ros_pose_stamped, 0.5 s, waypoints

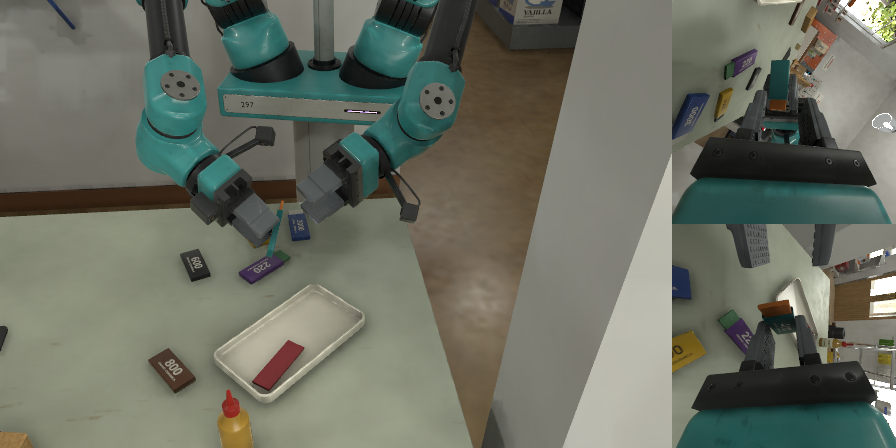R 832 61 927, 38 79 -48, 48 28 83, 28. L 789 125 950, 67 -67 -32, 44 1 90, 42. Camera 1473 265 1421, -80 -13 -59, -15 99 -1
right_pose: {position: {x: 0.8320, y: 0.0610, z: 0.9273}, orientation: {x: 0.322, y: 0.799, z: 0.507, w: 0.033}}
right_gripper: {position: 0.0281}
left_pose: {position: {x: 0.7887, y: 0.1245, z: 0.9501}, orientation: {x: 0.689, y: 0.430, z: 0.133, w: 0.568}}
left_gripper: {position: 0.0419}

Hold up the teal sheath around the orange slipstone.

right_pose: {position: {x: 0.8329, y: 0.0770, z: 0.9281}, orientation: {x: 0.345, y: 0.763, z: 0.546, w: 0.025}}
right_gripper: {position: 0.0009}
left_pose: {position: {x: 0.7815, y: 0.1299, z: 0.9482}, orientation: {x: 0.635, y: 0.489, z: 0.106, w: 0.588}}
